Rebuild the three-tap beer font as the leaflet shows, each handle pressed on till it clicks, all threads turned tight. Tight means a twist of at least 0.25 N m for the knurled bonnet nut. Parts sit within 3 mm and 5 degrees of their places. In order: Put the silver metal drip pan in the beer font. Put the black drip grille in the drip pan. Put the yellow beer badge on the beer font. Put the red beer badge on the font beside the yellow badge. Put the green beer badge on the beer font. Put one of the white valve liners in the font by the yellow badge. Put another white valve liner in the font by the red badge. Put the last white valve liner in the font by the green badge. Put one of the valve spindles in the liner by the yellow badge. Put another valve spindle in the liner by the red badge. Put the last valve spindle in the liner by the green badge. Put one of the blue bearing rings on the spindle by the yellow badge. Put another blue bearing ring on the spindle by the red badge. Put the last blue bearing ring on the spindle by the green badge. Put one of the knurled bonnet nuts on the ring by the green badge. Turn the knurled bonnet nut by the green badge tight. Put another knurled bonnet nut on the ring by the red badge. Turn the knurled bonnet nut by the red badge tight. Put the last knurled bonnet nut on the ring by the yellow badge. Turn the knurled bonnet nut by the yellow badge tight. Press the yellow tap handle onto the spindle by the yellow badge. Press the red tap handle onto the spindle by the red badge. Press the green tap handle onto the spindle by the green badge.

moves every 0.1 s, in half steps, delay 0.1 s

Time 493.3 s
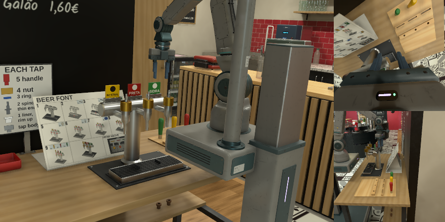C514 R500562642500600499595500532042e546460580

R535550596500474500500
R534554595502476500500
R533558591502478501500
R532562587502478501500
R531568583502478500500
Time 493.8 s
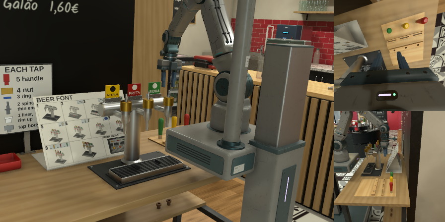C514 R509576667500600499585501552042e537467598

R528572580500482500500
R527578574500488502500
R525584568
R519588553502498500500
R512586538
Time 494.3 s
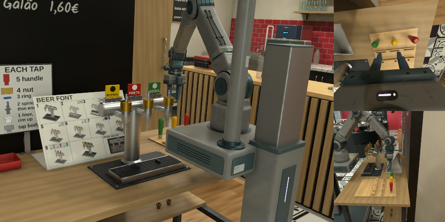C514 R517597687500600499578501562042e534481620

R508570523
R502548510e489528521
R500524502e492514508
Re496504501
hold
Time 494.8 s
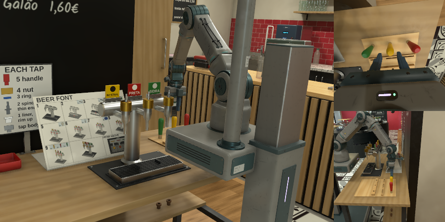C514 R518611692500600500578500562042e532492629

hold
hold
R503520497
R509542496
R509552496
R506550499
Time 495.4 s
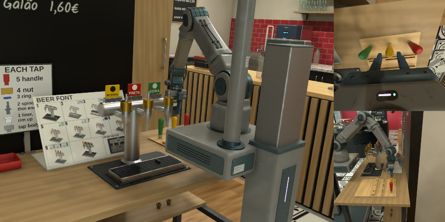C514 R520617691500600500578500562042e531494631

R501544498
R500536500
R500520500
R500506500502500500500
hold
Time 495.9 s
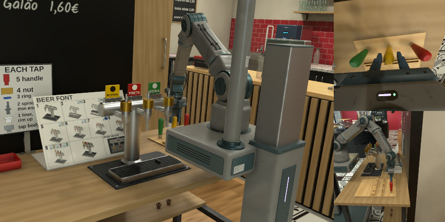C514 R520625691500600500578500562042e531500635

hold
hold
R500500500500500500460
R500500500500500500460
R500500500500500500463
hold
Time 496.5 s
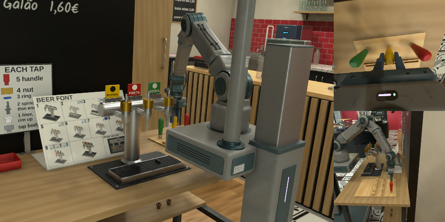C514 R520625691500600501578499562027e530499635

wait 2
R500472498
R499444494
R493416481
R488402468
R481396457
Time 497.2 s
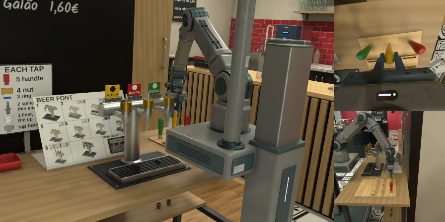C514 R519615689500600501578499562027e531492630

R482398453
R481400451
R481402449
R480404443
R479406439
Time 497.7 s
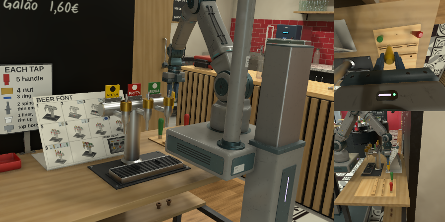C514 R514588677500600501578499562027e535475610

R476408438
R475412434
R472416431
R471420427
R470424423
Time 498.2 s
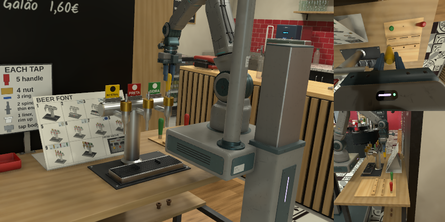C514 R507564659500600501578500562027e543463590

R469426419
R468432415
R467438411
R467442409
R464446408
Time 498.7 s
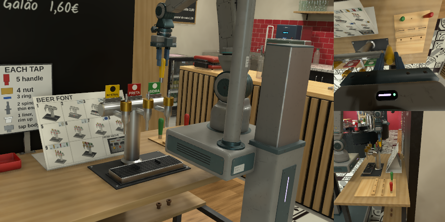C514 R499545637500600501578500562027e553458574

R463454404
R463460402
R463466400
R460472399
R460480397
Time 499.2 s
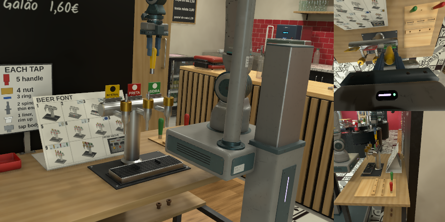C514 R488533612500600501578500562027e561456565

R461488394
R461496394
R462504396
R462514398
R463524400
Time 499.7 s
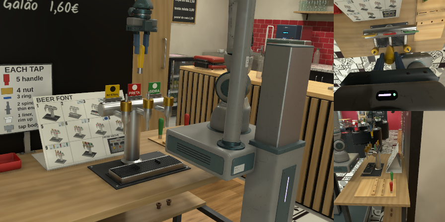C514 R477531584500600501578500562027e561456563

R465538410
R471548425
R481548451
R492540475498500500500
R498522490
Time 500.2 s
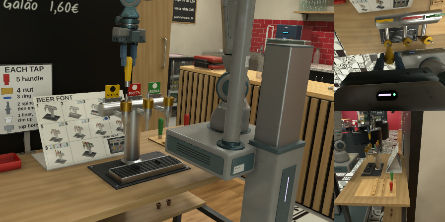C514 R469541562500600501578500562027e553457563

hold
hold
R500500502
hold
hold
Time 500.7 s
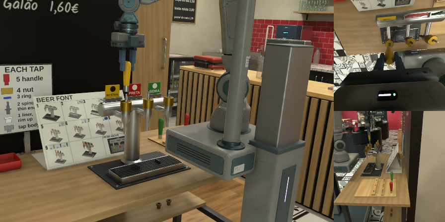C514 R468544561499600500578501562027e552457564

hold
R500502500
R500506500
R500510500
R502510501
R502510501
R500510500
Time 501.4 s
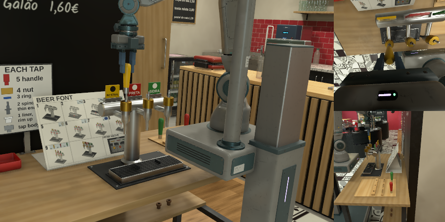C514 R468546561500600500578500562027e551457564

R500512500501500498500
R499514502
R500512502
R500510502
R500510502
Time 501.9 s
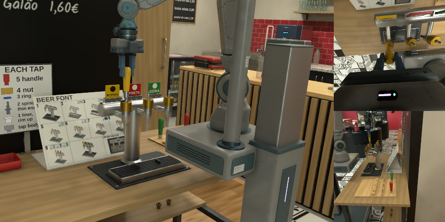C514 R468549561501600500578500562027e549458564

R500510502
R500508502
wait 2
R500508502
R500512502
R500516502
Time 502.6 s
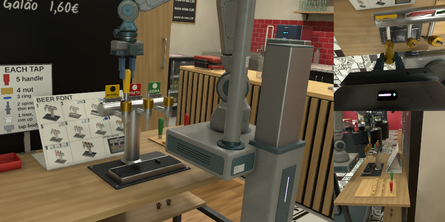C514 R468551561500600500578500562027e549458564

R500518502
R501520504500500500500
hold
hold
hold
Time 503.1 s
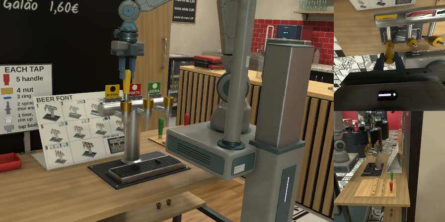C514 R468551561499600500578501562027e549458564

R501512504
R501504504
R501500504
R501498504
R501496504
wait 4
R500500502500500500500
hold
hold
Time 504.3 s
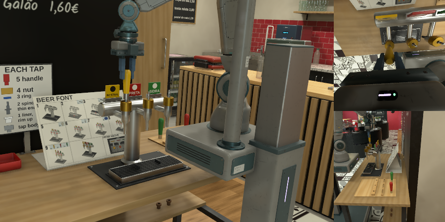C514 R468551561499600500578501562027e549458564

hold
R500500500
hold
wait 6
R500500500500500500510
R500500500500500500509
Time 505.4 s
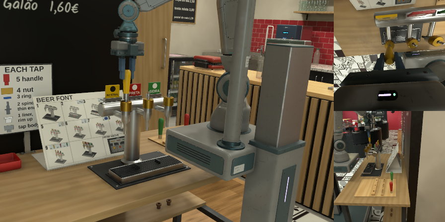C514 R468551560500600500578500562032e549458564

hold
hold
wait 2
R500472502
R502444508
R509424520
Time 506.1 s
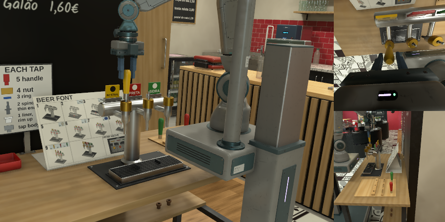C514 R468549561500600500578500562036e550458564

R518422539
R529444565
R540476587500500498506
R545502596
R545516598
